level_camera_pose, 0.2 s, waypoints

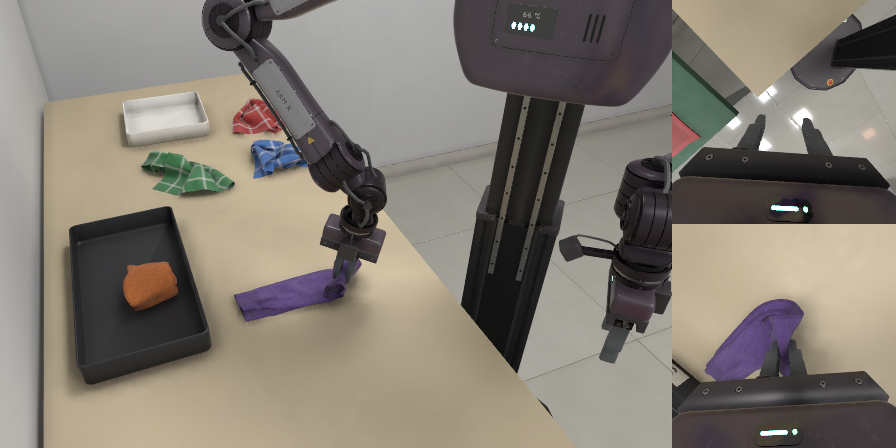R 14 757 856, -19 98 7, 95 20 -26, 12. L 391 622 566, 1 100 0, 39 0 92, 52. Base. Camera 803, 0 60 80, 100 0 0
R503689464481598507595520474012 L598656391501600500539500592052 B500500500

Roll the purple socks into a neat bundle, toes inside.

R500687464504600501599496487009
